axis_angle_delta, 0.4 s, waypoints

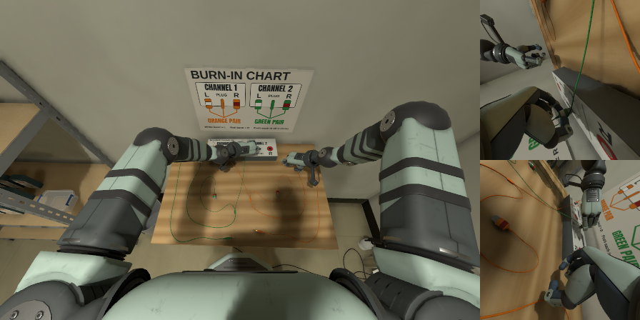R 525 -223 37, 12 -8 -99, 54 84 0, 13, tips 14 21 91, 14 57 92, 5 37 62, -9 34 56. L 629 -47 68, 83 -14 -53, 16 99 -1, 4, tips 15 -27 90, 16 -49 92, 5 -38 54, -8 -36 48. Base. Head 0 57. Camera 126 -2 724, 54 0 -84, 0 -100 0

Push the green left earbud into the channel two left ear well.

right position: 0.0 0.0 0.0; gripper: 1.3; thumb: 0.0 0.0 0.0; index: 0.0 0.0 0.0; middle: 0.0 0.0 0.0; ring: 0.0 0.0 0.0
left position: 0.0 0.0 -1.0; gripper: 0.0; thumb: 0.1 -0.3 -0.1; index: 0.0 0.4 -0.3; middle: 0.0 0.0 0.0; ring: 0.0 0.0 0.0
base: 0.0 0.0 0.0
